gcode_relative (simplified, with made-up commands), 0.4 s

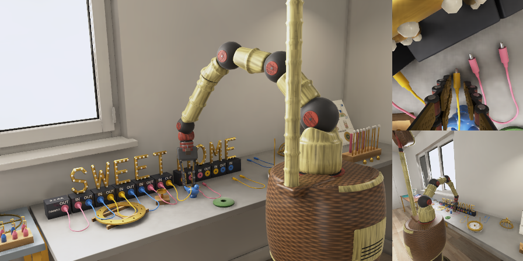R 617 181 28, -17 8 -98, -42 -91 0, 22. Base. Camera -816 1037 671, 82 -52 -22, -54 -84 -3

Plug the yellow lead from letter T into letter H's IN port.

G91 G1 X0.2 Y0.5 Z0.0 A0.0 B0.0 C0.0 S0.3
